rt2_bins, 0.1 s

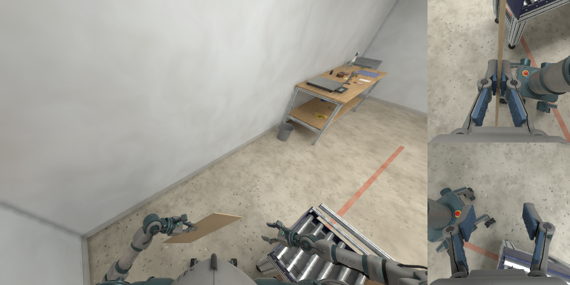R 289 -291 938, 39 57 -72, 82 -57 0, 67. L 285 103 1021, 13 -73 -67, -99 -16 -2, 3. Base. Head 0 44. Camera 65 3 1839, 72 0 -70, 0 -100 0

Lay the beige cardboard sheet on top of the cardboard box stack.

0 128 128 128 128 128 128 77 128 128 128 128 128 128 255 154 129 121 128 128
